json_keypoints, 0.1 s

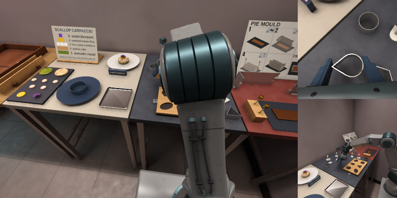R 599 176 74, 36 39 -85, 74 -67 0, 57. Base. Camera 3 160 485, 68 8 -72, 12 -99 0
{"arm": {"points": [556.0, 128.8, 175.2, 570.6, 202.1, 73.8, 627.3, 150.3, 73.6]}, "base": [0.0, 0.0, 0.000]}

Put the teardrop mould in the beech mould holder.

{"arm": {"points": [542.3, 127.3, 179.5, 572.5, 193.0, 78.0, 613.3, 140.1, 77.8]}}
